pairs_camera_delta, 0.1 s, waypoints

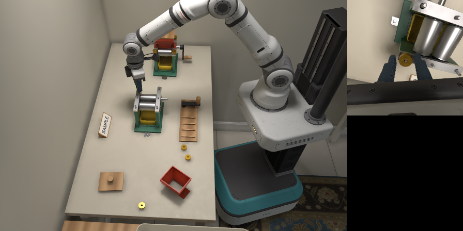R -153 -130 1395, 1 63 77, 32 73 -60, 34. Base. Camera 1142, -1 -63 -77

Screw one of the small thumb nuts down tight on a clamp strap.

position x=+0 y=+0 z=+0 rotation rx=-0.3 ry=-22.6 rz=-27.4 grip=-2 | base forward=+0 left=+0 turn_left=+0.0
